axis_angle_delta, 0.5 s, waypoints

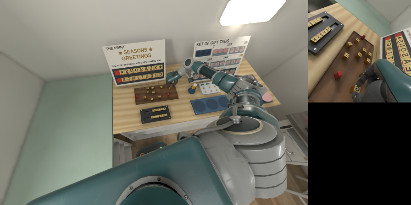R 499 -302 863, -1 -1 -100, 26 97 -2, 4, tips 15 32 124, 16 58 126, 6 44 69, -10 40 62, -21 40 56. Base. Head -20 64. Camera 112 -27 1521, 41 -15 -90, -34 -94 0

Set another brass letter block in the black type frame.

position: -5.5 8.4 1.0; rotation: 0.01 0.00 -1.00 29.4; gripper: 0.0; thumb: 0.1 1.2 -0.3; index: 0.2 -1.1 -0.4; middle: 0.0 0.0 -0.5; ring: 0.0 0.1 -0.4; little: 0.0 0.1 -0.4
base: -0.1 -0.1 0.0
head: 0.1 -0.2
